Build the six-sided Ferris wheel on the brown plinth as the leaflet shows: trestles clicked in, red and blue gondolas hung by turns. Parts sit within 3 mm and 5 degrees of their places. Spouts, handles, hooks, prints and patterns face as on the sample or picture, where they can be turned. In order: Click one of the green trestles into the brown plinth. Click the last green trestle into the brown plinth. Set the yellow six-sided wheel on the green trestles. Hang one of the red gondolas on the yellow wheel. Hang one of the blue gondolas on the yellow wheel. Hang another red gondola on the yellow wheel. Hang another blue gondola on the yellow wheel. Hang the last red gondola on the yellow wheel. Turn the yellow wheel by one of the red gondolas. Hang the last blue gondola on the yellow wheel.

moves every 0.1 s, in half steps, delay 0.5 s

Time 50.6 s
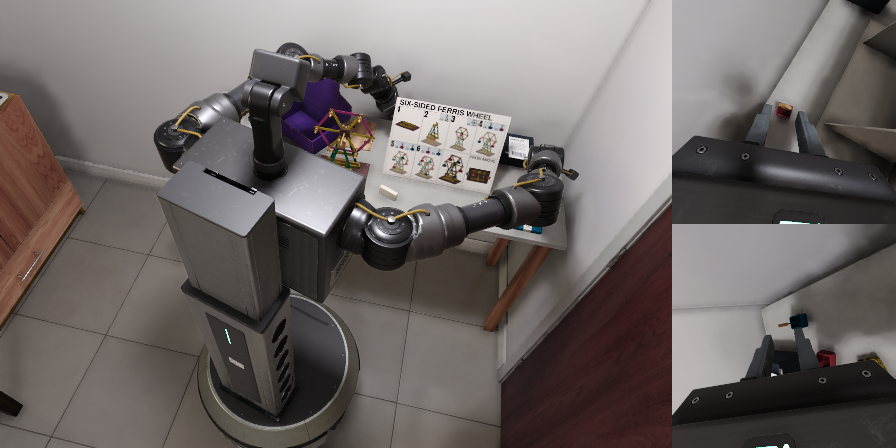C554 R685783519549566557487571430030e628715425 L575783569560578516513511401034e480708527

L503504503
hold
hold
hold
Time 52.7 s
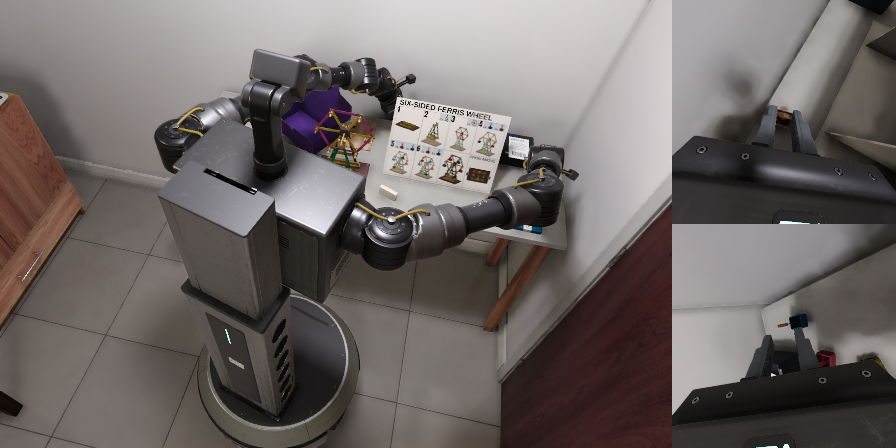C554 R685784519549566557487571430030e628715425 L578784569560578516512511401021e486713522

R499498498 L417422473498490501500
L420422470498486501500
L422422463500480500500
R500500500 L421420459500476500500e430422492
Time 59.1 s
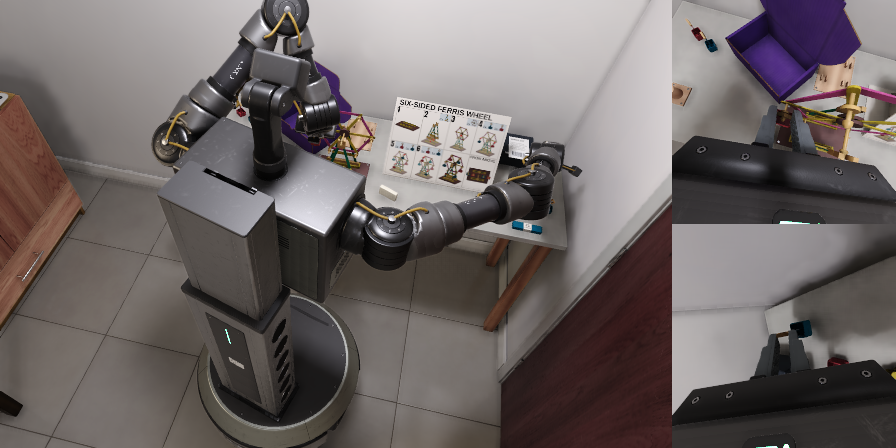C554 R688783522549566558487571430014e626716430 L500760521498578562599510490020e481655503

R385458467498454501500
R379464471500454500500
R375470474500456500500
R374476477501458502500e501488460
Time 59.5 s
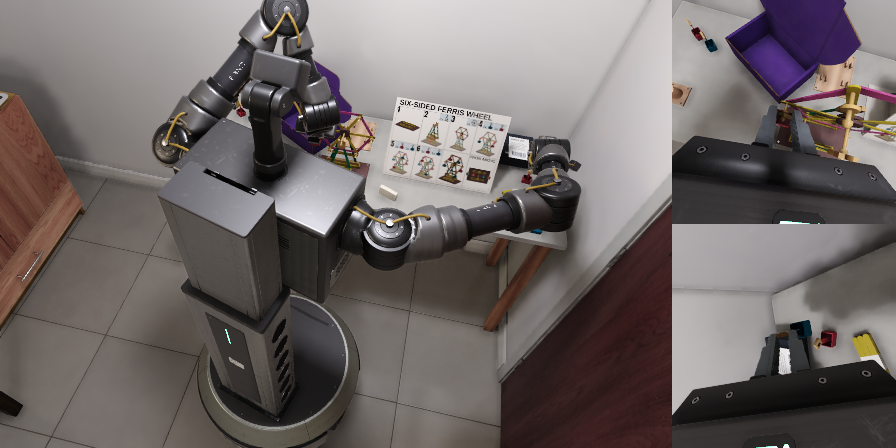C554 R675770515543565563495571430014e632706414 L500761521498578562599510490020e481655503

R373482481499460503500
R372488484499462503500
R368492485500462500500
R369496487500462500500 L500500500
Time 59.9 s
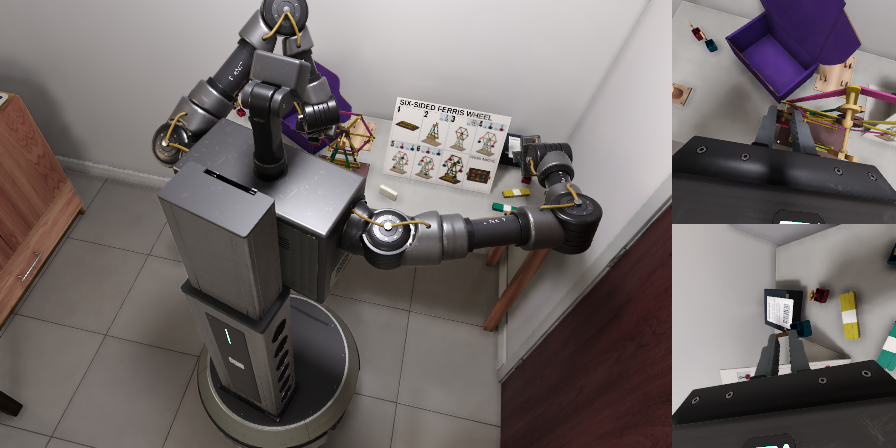C554 R653762508522565572516571431014e634702397 L500760521498578562599510490020e481655503

R367498492500462500500e500492513
R364500497499462503500e498490532
R362500498499460503500e497492541
R363504500500460500500e496494550
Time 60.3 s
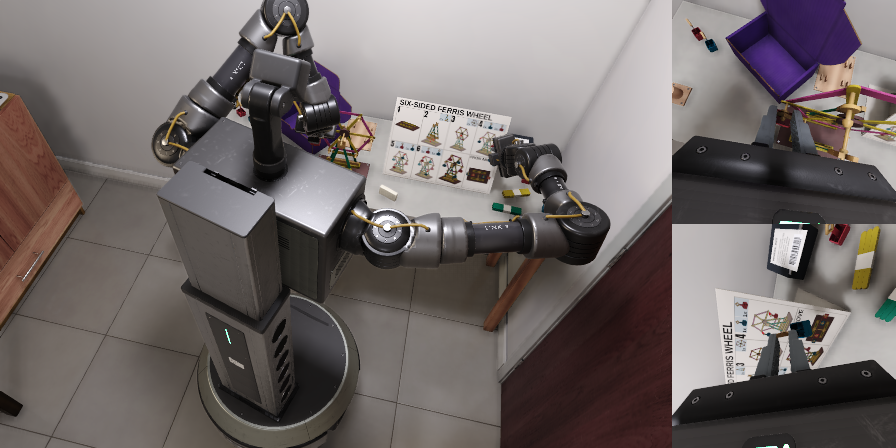C554 R628757504502566575534571438014e634700391 L500760521498578562599510490020e481655503

R368504502500462500500e494496559
R368504504500462500500e491494568
R371504505501460502500e487496574
R374508507500458500500e481494582
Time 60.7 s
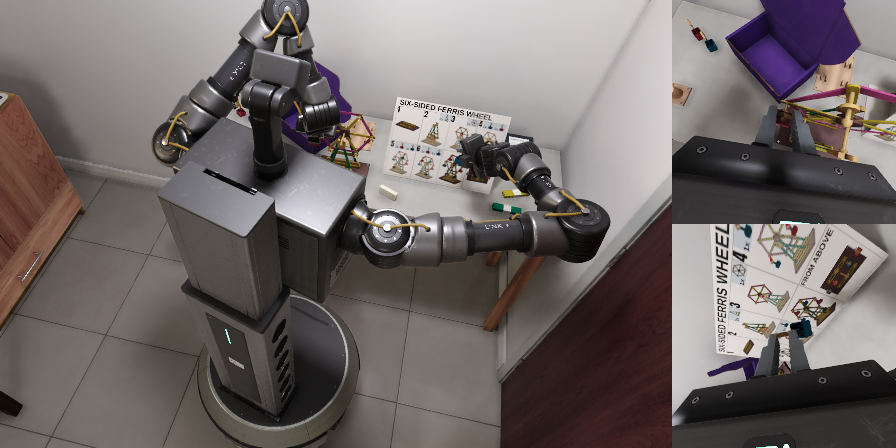C554 R603757502483566574548571448014e634699393 L500760521498578562599510490020e481655503

R376506508500460500500e478494585
R389504510500466500500e475498582
R402502510501472502500e472496575
R425502508501482502500e474500561
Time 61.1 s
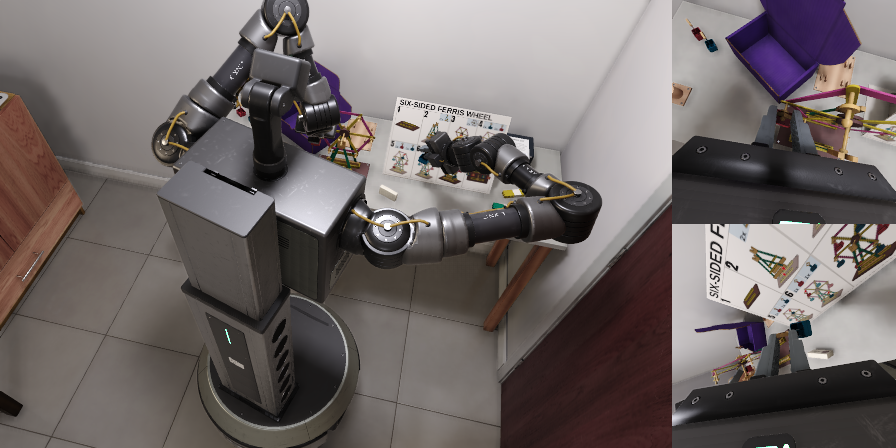C554 R576757503465566566560570463014e633698405 L500760521498578562599510490020e481655503

R446500508500490500500
R468500504
R484500503
hold
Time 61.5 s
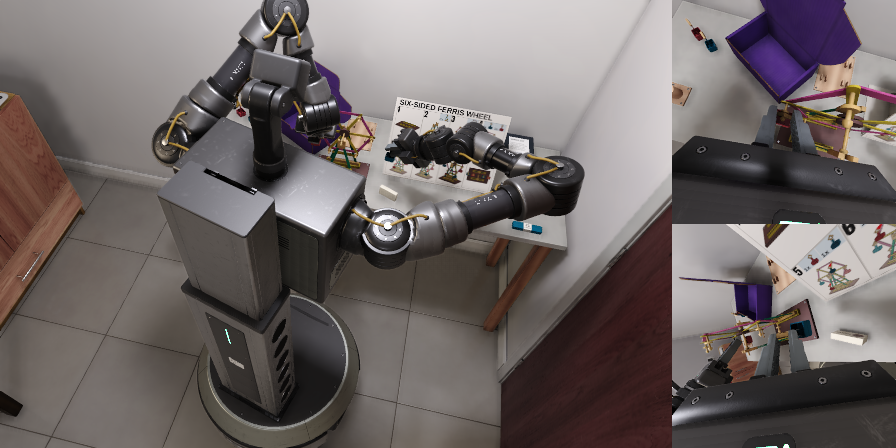C554 R551759504448566555568570480014e628697422 L500760521498578562599510490020e481655503

hold
hold
hold
hold
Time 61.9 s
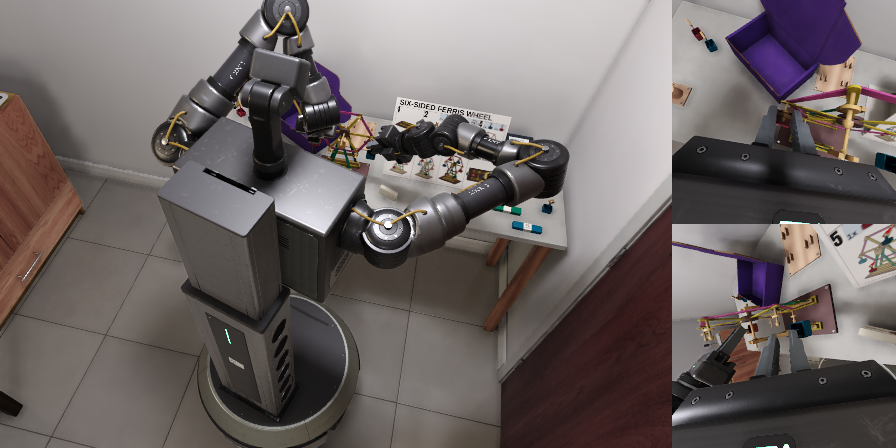C554 R539759506443566550570570486014e624696431 L500761521498578562599510490020e481655503

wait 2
R501500502
R501500508
R502498512
R503498516
R503498516
R503502516
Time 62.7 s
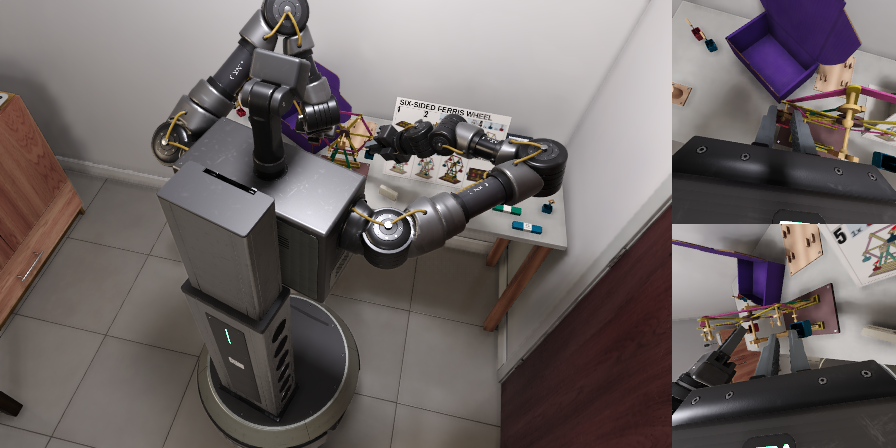C554 R539759506443566550569571486014e624696432 L500760521498578562599510490020e481655503

R502502512
R501504508
R501504504
R500504500
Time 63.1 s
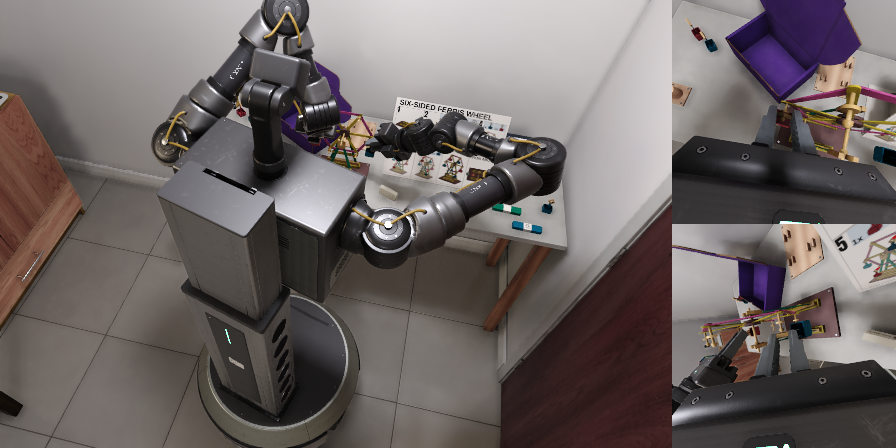C554 R539759509443566550569571486014e624696433 L500760521498578562599510490020e481655503

R500502500
hold
hold
L500500500500500500510
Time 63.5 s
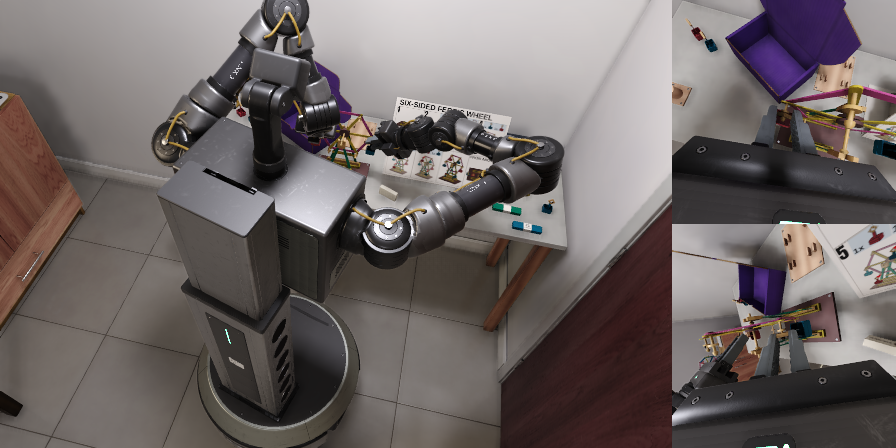C554 R540760511443566550569571486014e623697434 L500760521498578562599510490020e481655503

hold
hold
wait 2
L499498498
L498492494
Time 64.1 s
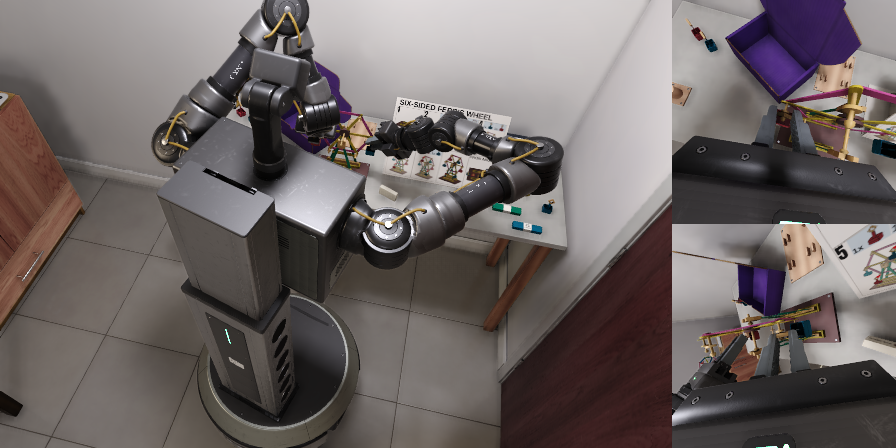C554 R540760511443566550569571486014e623697434 L500760521498578562599510490020e481655503

L499482485e497480478
L501470477500500500503
L501454466
L500442462
L501428464498504501500
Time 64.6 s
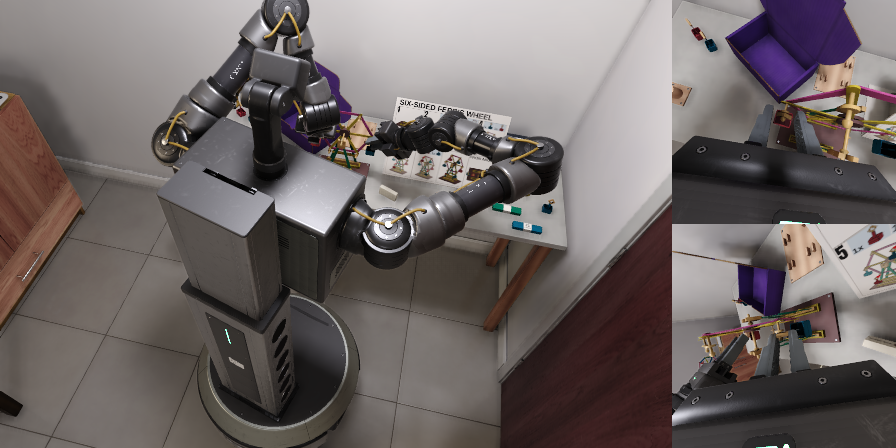C554 R540760511443566550569571486014e623697434 L500761521498578562599510490030e481655503

L501416470496508501500
R498498501 L496410487494516500500
R498494501 L490412508490522501500e384442513
R496486501 L482422534488526502500
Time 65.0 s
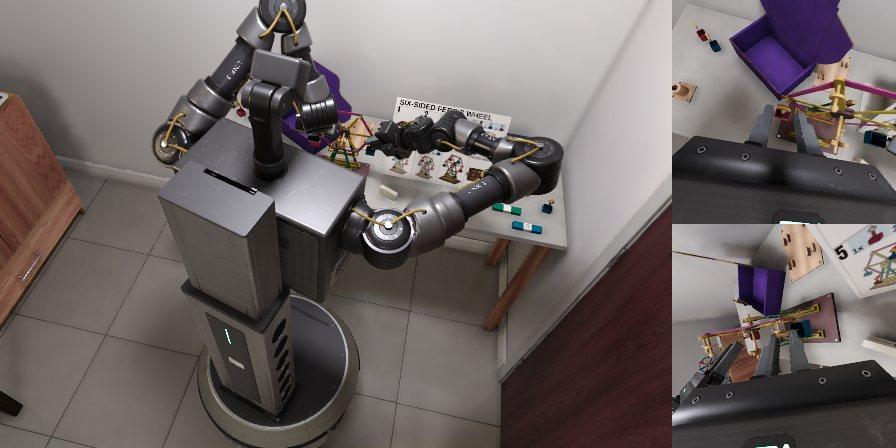C554 R540760511443566550569571486014e623697434 L500755517498578562599510490034e480649498

R496476501 L474436553488528502500
R492468501 L461462566488530502500
R491464503 L450482576490528501500
R488466502 L439504582490526501500
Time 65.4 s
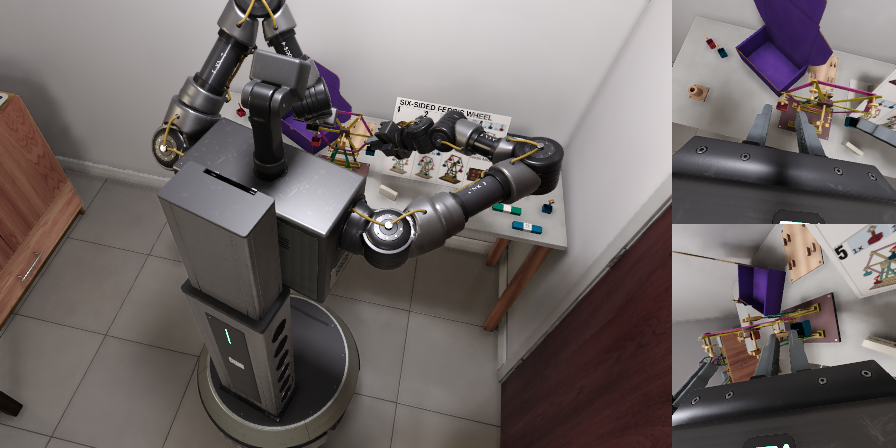C554 R540760511443566550569571486014e623697434 L500739511501579561598510484033e468637493

R491474503 L432520582492524501500e370554567
R492482503 L427534577492522503500
R496490501 L427544571494520502500
L427550567494518502500
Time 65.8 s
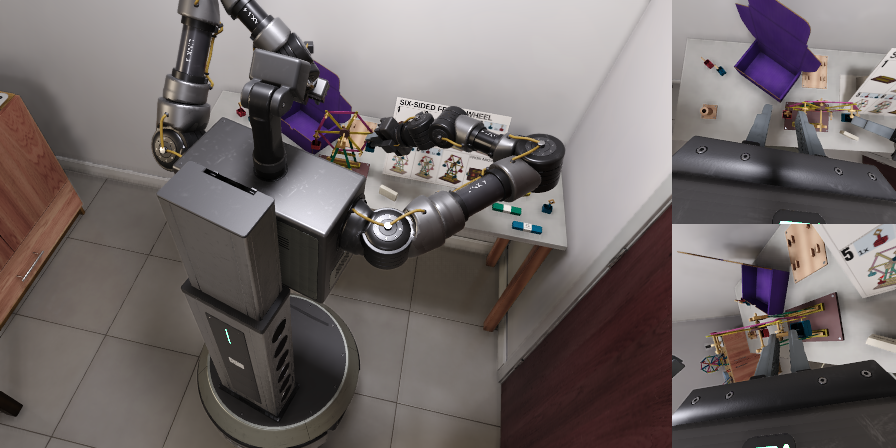C554 R539756511443566550569571486014e623694434 L495726520511584553593509465033e441632503

L427556565494516500500
L426560563494514500500e402580522
L425564561494514502500e407590518
L425566561496516501500e410600513
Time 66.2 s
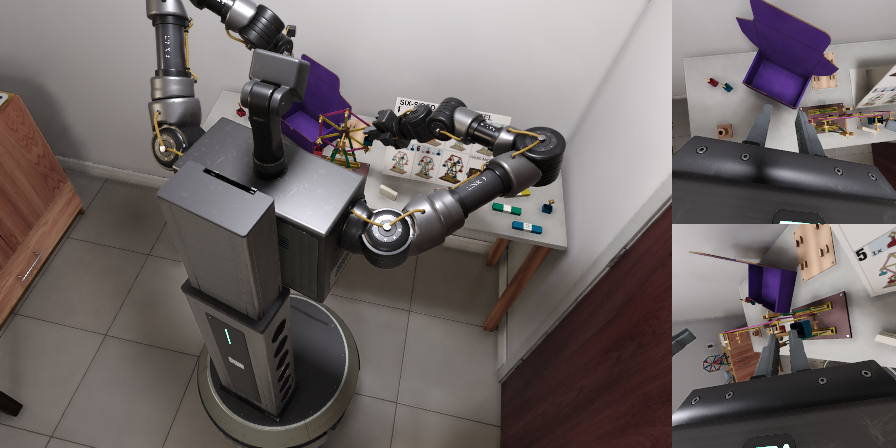C554 R537750511444566550570570486014e621691435 L482729536519588544586507449033e414642517

L425570559496514501500
L427570558496514501500e425592498
L426572556494514502500e435590494
L427572554494514502500e444576489
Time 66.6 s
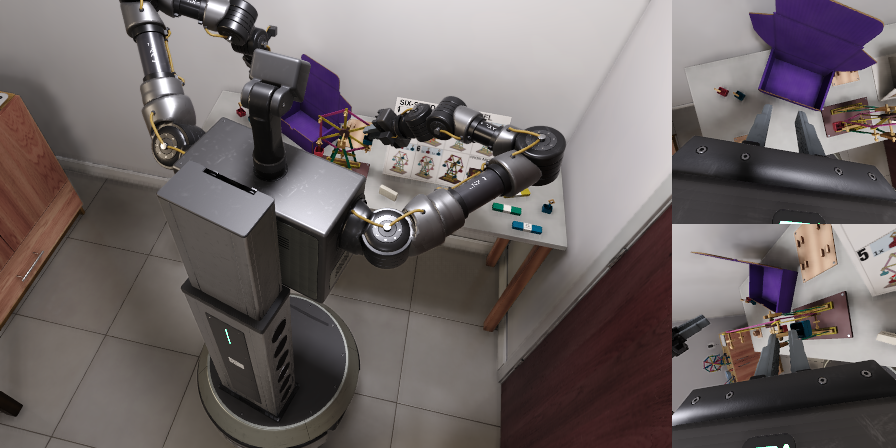C554 R537750511443566550569571486014e621690435 L467740549523590537579505439033e393659524

L429572553496514499500
L434570549496512501500e465556489
L441564545498510501500e477550493
L451556537
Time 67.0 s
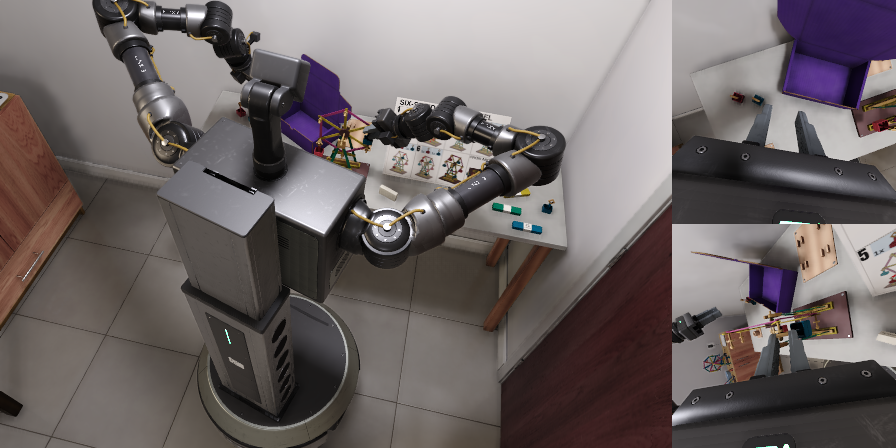C554 R537750511443566550569571486014e621690435 L452754561526591532573503432033e376678526

L462548532500502500500
L478538522
L492530515
L501520508
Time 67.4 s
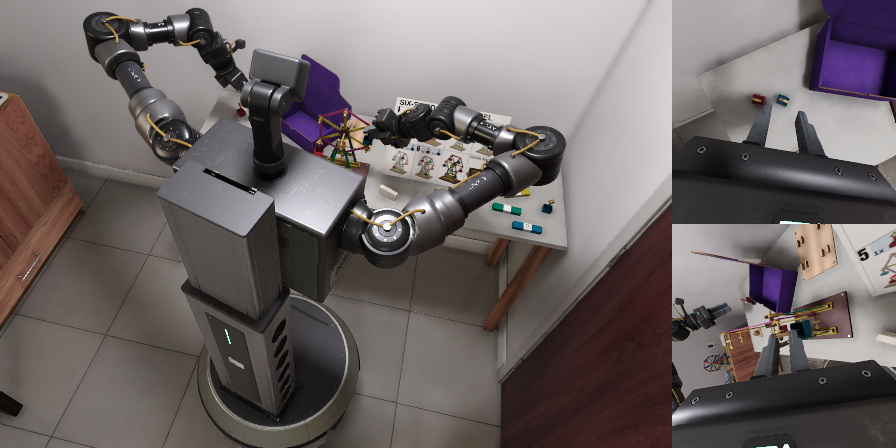C554 R537750511443566550569571486014e621690435 L438768572528592525566500425033e367692524

L503512503
hold
hold
hold
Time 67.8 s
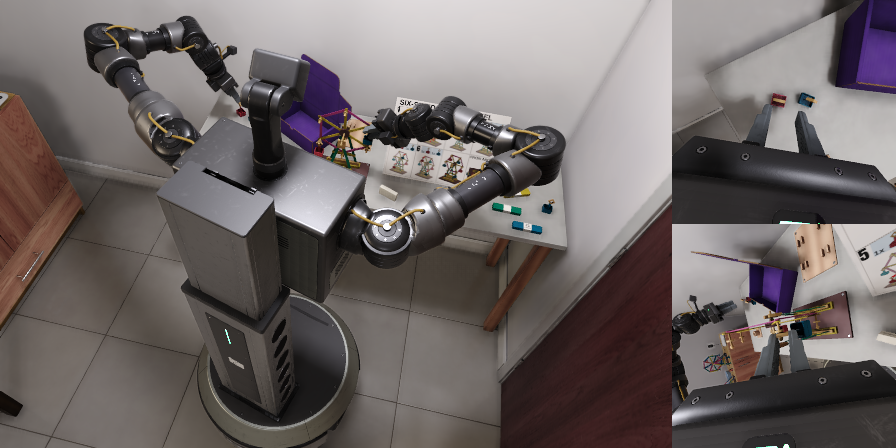C554 R537750511443566550570571486014e621690435 L430778579529593524564500423033e365698523

hold
hold
hold
hold
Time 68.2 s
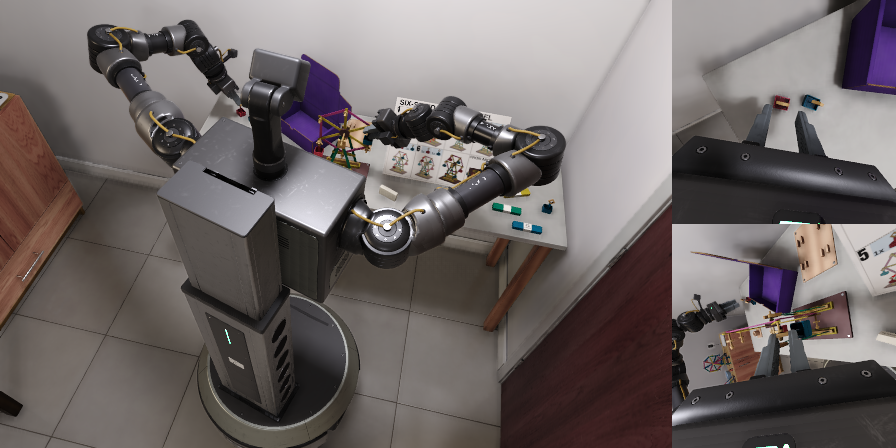C554 R537750511443566550569571486014e621690435 L430782580529593524564500423033e366699524

hold
hold
R498500501 L498500501
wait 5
L501502502500502500500
L504508505
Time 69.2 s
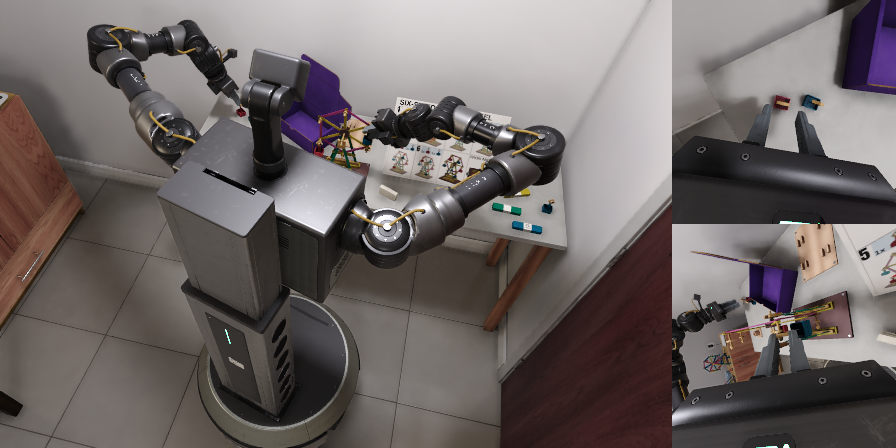C554 R537750511443566550569571486014e621690435 L430781580529593524564500423033e366699524

L507516508500502500500
L508524510500502500500
L508526510
L509524508
L506518506
L503512503
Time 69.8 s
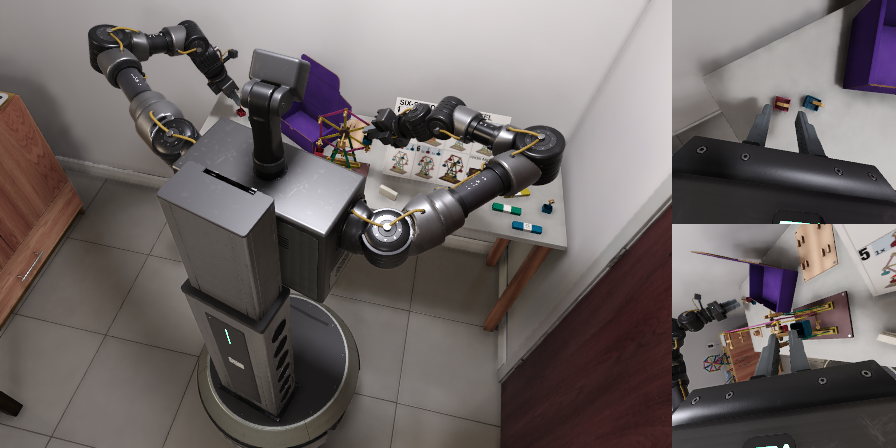C554 R537750511443566550569571486014e621690435 L430783580529593524563500423033e366699524

L503506501
hold
hold
L500500500500500500485
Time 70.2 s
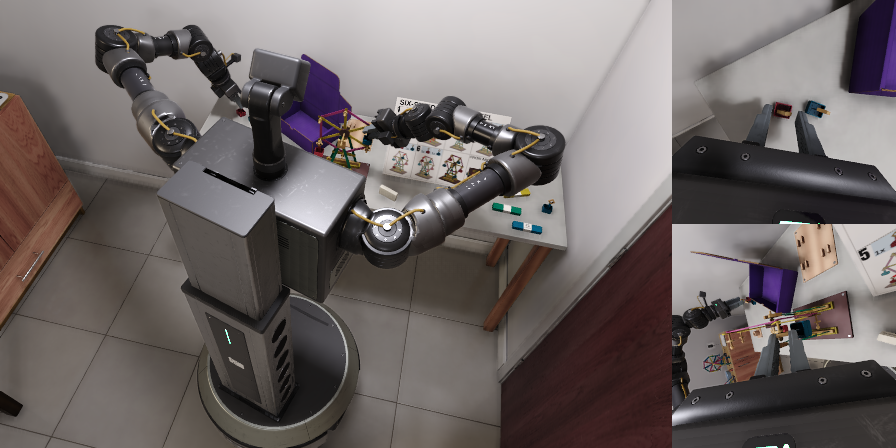C554 R537750511443566550569571486014e621690435 L432787582529593523563500422033e369701527

hold
hold
hold
hold
hold
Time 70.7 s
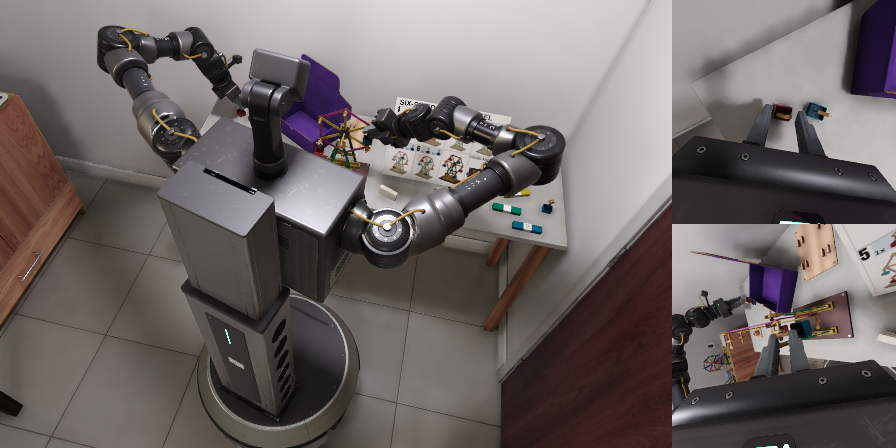C554 R537750511443566550569571486014e621690435 L432789583529593524563500422033e370701527

L500496500
L500492500
L499478498
L503466497
L510448492
L518434485e501466496
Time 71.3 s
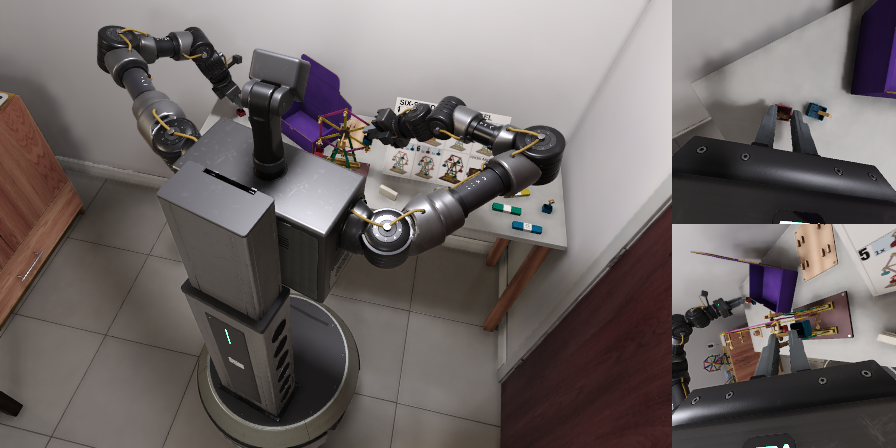C554 R537750511443566550569571486014e621690435 L432789583529593524563500422021e370701527

L532420475
L545414464
L554416454
L558420447
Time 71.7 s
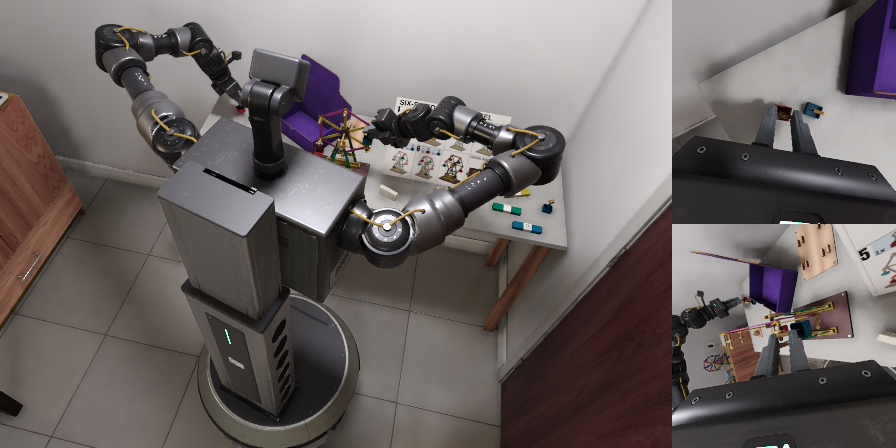C554 R537750511443566550569571486014e621690435 L433784582529593524563500422021e369700527

L563422441
L563424437e531448504
L566428432e537442504
L567434429498498501500
